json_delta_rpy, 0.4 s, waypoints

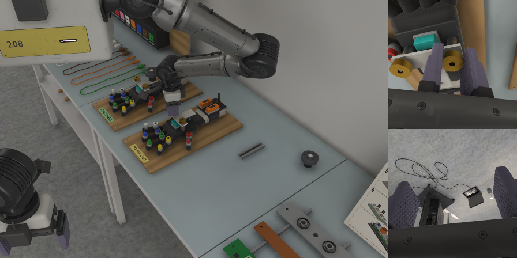R 518 13 336, 0 0 -100, 0 100 0, 94. L -136 305 95, 0 0 -100, -100 -8 0, 24. Base. Camera 936 260 958, -74 8 -67, 12 99 -1

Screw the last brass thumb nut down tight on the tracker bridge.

{"left": {"position": {"x": 0.0, "y": 0.0, "z": 0.2}, "rotation": {"roll": 0.0, "pitch": 0.0, "yaw": 0.2}, "grip": 0.42}, "base": {"forward": 0.1, "left": 0.1, "turn_left": 0.0}}
